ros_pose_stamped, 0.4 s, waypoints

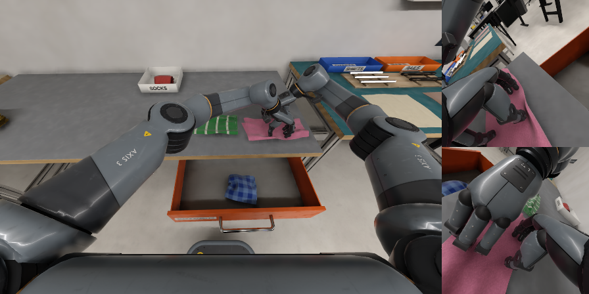R 661 -252 820, 0 -1 -100, 0 100 -1, 49, tips 16 14 124, 27 80 125, 6 80 125, -16 80 121. L 568 -254 817, 1 -2 -100, 0 100 -2, 50, tips 17 -14 123, 27 -80 125, 6 -80 125, -16 -80 121. Base. Head 0 52. Camera 125 0 1291, 62 0 -79, 0 -100 0
right_pose: {position: {x: 0.6612, y: -0.2523, z: 0.8204}, orientation: {x: -0.002, y: 1.000, z: -0.003, w: 0.000}}
right_gripper: {position: 0.0493}
right_thumb: {thumb_x: 0.0164, thumb_y: 0.0141, thumb_z: 0.1236}
right_index: {index_x: 0.0266, index_y: 0.0799, index_z: 0.1247}
right_middle: {middle_x: 0.0056, middle_y: 0.0801, middle_z: 0.1247}
right_ring: {ring_x: -0.0156, ring_y: 0.0803, ring_z: 0.1208}
left_pose: {position: {x: 0.5682, y: -0.2544, z: 0.8171}, orientation: {x: -0.001, y: 1.000, z: -0.009, w: 0.007}}
left_gripper: {position: 0.0496}
left_thumb: {thumb_x: 0.0165, thumb_y: -0.0136, thumb_z: 0.1234}
left_index: {index_x: 0.0265, index_y: -0.0796, index_z: 0.1247}
left_middle: {middle_x: 0.0056, middle_y: -0.0798, middle_z: 0.1246}
left_ring: {ring_x: -0.0155, ring_y: -0.0799, ring_z: 0.1208}
base: {forward: 0.0000, left: 0.0000, turn_left: 0.000}
head: {pan: -0.002, tilt: 0.908}

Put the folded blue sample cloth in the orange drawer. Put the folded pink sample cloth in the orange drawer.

right_pose: {position: {x: 0.6608, y: -0.2517, z: 0.8162}, orientation: {x: -0.002, y: 1.000, z: -0.003, w: 0.000}}
right_gripper: {position: 0.0497}
right_thumb: {thumb_x: 0.0165, thumb_y: 0.0139, thumb_z: 0.1236}
right_index: {index_x: 0.0269, index_y: 0.0801, index_z: 0.1247}
right_ring: {ring_x: -0.0160, ring_y: 0.0805, ring_z: 0.1208}
left_pose: {position: {x: 0.5680, y: -0.2543, z: 0.8116}, orientation: {x: 0.000, y: 1.000, z: -0.008, w: 0.008}}
left_gripper: {position: 0.0494}
left_index: {index_x: 0.0261, index_y: -0.0798, index_z: 0.1247}
left_middle: {middle_x: 0.0056, middle_y: -0.0799, middle_z: 0.1246}
left_ring: {ring_x: -0.0151, ring_y: -0.0802, ring_z: 0.1208}
base: {forward: -0.0001, left: 0.0000, turn_left: 0.000}
head: {pan: 0.000, tilt: 0.908}
